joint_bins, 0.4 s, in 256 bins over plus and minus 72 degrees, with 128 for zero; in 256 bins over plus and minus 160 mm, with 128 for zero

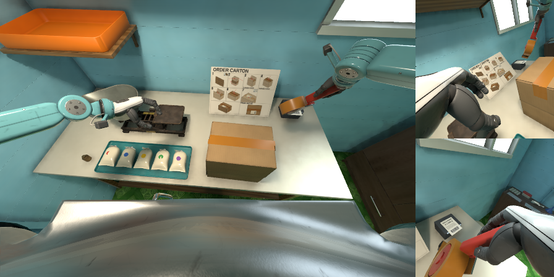R joints 105 62 -119 97 55 -74 130, 528 -446 387, 32 12 -94, 20 -98 -5, 16, tips 12 29 124, 22 59 126, 3 62 126. L joints 66 71 -88 109 112 -19 -14, 435 213 339, -1 -49 -87, -84 48 -26, 50, tips 15 -15 124, 21 -79 125, 4 -80 125. Torso joints 519. Base. Head 0 58. Camera 87 2 761, 52 0 -85, 0 -100 0

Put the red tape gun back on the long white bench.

128 128 128 129 128 127 129 4 128 128 128 128 128 128 128 128 128 127 128 129 127 131 128 125 133 128 128 128 128 128 128 128 128 128 128 118 50 122 128 128
